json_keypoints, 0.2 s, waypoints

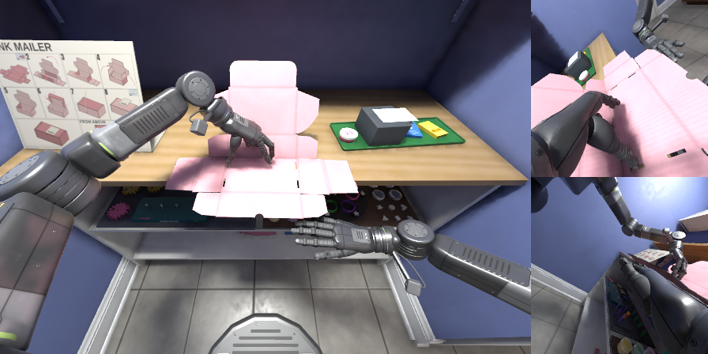R 348 -142 740, 7 61 -79, 9 78 61, 28, tips 55 104 74, 27 141 101, 4 153 101, -18 145 98, -40 123 85. L 557 46 881, 0 0 -100, -5 100 0, 96, tips 15 12 123, 23 -104 125, 6 -106 125, -10 -40 66, -21 -39 60. Base. Head 0 40. Camera 155 -1 1266, 66 0 -76, 0 -100 0
{"right": {"points": [339.9, -215.2, 834.8, 346.0, -160.5, 725.5, 350.0, -123.1, 754.9], "thumb": [55.4, 104.2, 74.0], "index": [26.6, 140.5, 100.7], "middle": [4.1, 153.3, 101.4], "ring": [-17.8, 144.9, 97.6], "little": [-39.6, 122.9, 85.1]}, "left": {"points": [557.5, 45.8, 1001.5, 554.1, 103.6, 881.4, 560.1, -12.2, 881.5], "thumb": [15.0, 12.5, 122.7], "index": [23.4, -104.1, 124.9], "middle": [6.4, -106.2, 125.4], "ring": [-10.2, -40.2, 66.4], "little": [-21.4, -39.1, 60.1]}, "base": [0.0, 0.0, 0.000], "head": [0.002, 0.698]}

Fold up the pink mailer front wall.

{"right": {"points": [337.2, -169.7, 836.0, 343.6, -114.8, 727.0, 348.1, -77.8, 756.1], "thumb": [55.3, 104.2, 73.9], "index": [27.0, 143.3, 97.1], "middle": [4.1, 153.6, 101.2], "ring": [-17.9, 144.9, 97.6], "little": [-39.7, 122.9, 85.1]}, "left": {"points": [556.5, 46.4, 988.8, 553.6, 104.4, 868.8, 559.0, -11.5, 868.8], "thumb": [14.8, 12.2, 123.4], "index": [23.5, -106.0, 124.8], "middle": [6.3, -106.0, 125.5], "ring": [-10.3, -40.5, 66.2], "little": [-20.5, -39.2, 60.3]}, "base": [0.0, -0.1, 0.000]}
